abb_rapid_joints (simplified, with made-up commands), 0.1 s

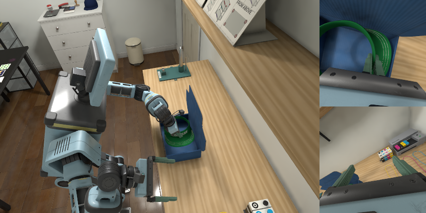R joints 44 69 38 131 -112 89 44, 443 -470 445, 92 -5 -39, -16 -95 -26, 110. L joints 95 4 -69 88 -137 95 73, 558 -57 131, 41 -9 -91, -1 -100 9, 6. Torso joints 391. Base. Camera 412 -797 1116, 5 71 -70, 98 -16 -9
T_ROB_R: MoveAbsJ [44.2,68.9,37.9,130.7,-112.3,88.8,43.7], v10, fine, tool0;
T_ROB_R: g_MoveTo 110.0;
T_ROB_L: MoveAbsJ [95.1,3.6,-69.3,88.4,-136.9,95.3,73.2], v10, fine, tool0;
T_ROB_L: g_MoveTo 6.2;
Set_torso [391.1];
Set_base [0.0,0.0,0.0];

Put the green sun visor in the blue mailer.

T_ROB_L: MoveAbsJ [94.6,4.0,-69.5,88.5,-137.3,94.7,73.1], v20, fine, tool0;
T_ROB_L: g_MoveTo 7.2;
